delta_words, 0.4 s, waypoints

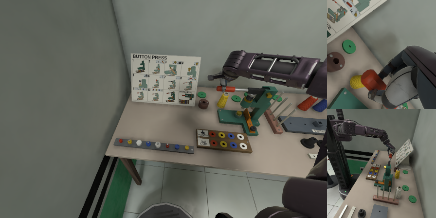R 277 389 481, 26 97 -3, 12 0 99, 10, tips 13 23 104, 13 53 105, 6 38 52, -8 36 47, -18 35 43. Base. Camera 601, 0 75 67, 100 0 0

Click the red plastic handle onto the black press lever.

R right 0 tipaway 0 open 1t500498500i500502500m500500500r499501501l500500500 B500500500
